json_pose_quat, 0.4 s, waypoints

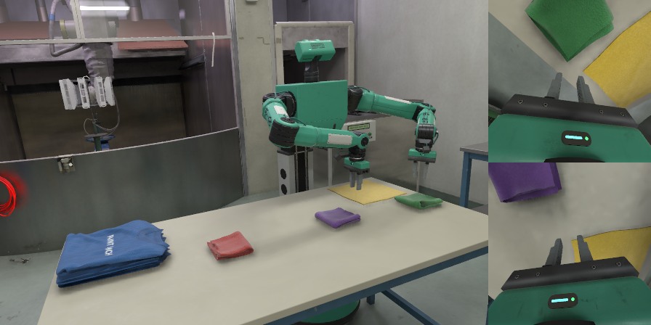R 430 -60 903, -4 0 -100, -100 6 4, 30. L 497 272 901, -5 -6 -100, -85 -53 7, 31. Base. Camera 1472 -1087 1383, -88 41 -23, 44 89 -7
{"right": {"position": [0.430, -0.060, 0.903], "rotation": [0.015, 0.684, -0.729, -0.013], "gripper": 0.030}, "left": {"position": [0.497, 0.272, 0.901], "rotation": [0.036, 0.874, -0.484, -0.007], "gripper": 0.031}, "base": [0.000, 0.000, 0.000]}

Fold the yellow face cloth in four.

{"right": {"position": [0.423, -0.006, 0.865], "rotation": [0.031, 0.686, -0.726, -0.031]}, "left": {"position": [0.445, 0.249, 0.863], "rotation": [0.032, 0.731, -0.681, -0.031]}}
